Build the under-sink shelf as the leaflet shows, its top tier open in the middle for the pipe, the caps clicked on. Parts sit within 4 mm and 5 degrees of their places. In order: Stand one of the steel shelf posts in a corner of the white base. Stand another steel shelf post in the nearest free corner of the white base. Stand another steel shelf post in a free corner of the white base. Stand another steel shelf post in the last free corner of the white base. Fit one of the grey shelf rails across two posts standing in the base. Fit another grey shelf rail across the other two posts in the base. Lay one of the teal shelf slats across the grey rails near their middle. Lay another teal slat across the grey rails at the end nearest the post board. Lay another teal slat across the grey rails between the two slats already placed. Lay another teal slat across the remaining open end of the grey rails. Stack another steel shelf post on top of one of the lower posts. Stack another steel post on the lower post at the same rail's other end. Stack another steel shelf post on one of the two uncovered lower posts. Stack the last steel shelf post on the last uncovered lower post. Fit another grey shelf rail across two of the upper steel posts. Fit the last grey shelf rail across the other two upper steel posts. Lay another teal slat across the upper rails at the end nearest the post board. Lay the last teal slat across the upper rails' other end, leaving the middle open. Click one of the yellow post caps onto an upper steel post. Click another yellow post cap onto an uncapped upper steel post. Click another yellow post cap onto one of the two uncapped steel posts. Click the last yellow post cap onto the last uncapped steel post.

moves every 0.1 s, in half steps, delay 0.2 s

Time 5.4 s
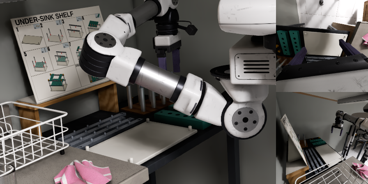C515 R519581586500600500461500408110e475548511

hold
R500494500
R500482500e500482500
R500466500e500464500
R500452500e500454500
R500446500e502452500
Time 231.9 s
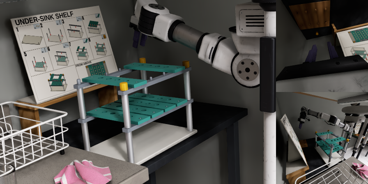C515 R495573704474594522435500424036e510539602

hold
B505497500
B517491500
B532484500
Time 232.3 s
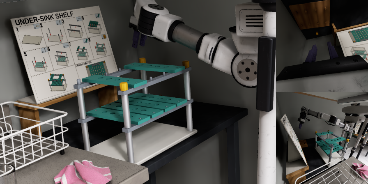C515 R495573703474594523435501424036e510540602

B542479501
B546476501
B542478501
B533483500
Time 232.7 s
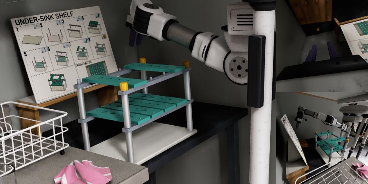C515 R490573715474594523435501424036e505540614

B519491500
hold
hold
hold
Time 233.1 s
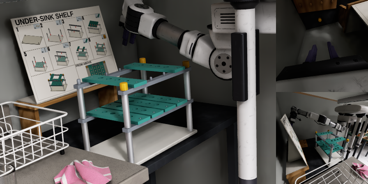C515 R483574731474594523435500424036e499540629

hold
hold
hold
hold
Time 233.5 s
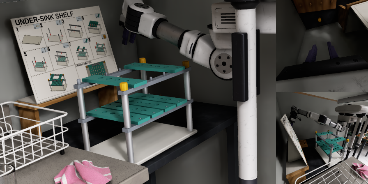C515 R483573730474594523435501424036e499540628

hold
hold
R502508498
R502512496
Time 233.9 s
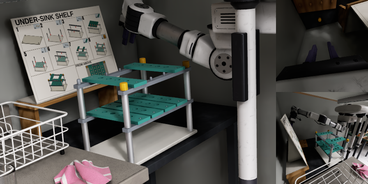C515 R483573730474594523435501424036e499540628

R502510498
hold
R500502500
hold
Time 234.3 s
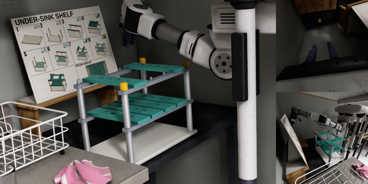C515 R484575729474594523435501424036e498540628

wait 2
R500502500
R504512504
R509532511500502502500e503502506
R514556519500504502500e507496507
